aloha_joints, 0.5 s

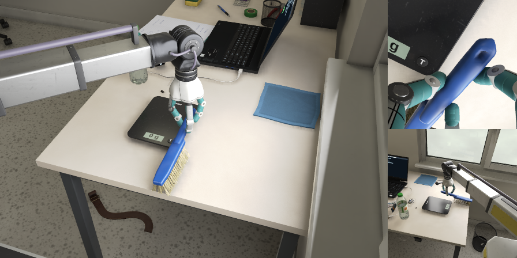R joints -44 155 145 -4 -92 45, 592 491 825, 2 -8 -100, 100 -2 2, 37, tips 0 -16 150, 27 17 146, -28 16 146. Torso joints 591. Camera 865 -307 1544, -22 72 -66, 95 30 1
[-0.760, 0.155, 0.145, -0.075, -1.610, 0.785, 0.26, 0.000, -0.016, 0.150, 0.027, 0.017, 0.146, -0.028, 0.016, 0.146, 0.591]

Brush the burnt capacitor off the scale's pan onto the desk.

[-0.707, 0.163, 0.153, -0.021, -1.549, 0.735, 0.16, 0.000, 0.006, 0.139, 0.023, 0.002, 0.142, -0.023, 0.002, 0.142, 0.590]
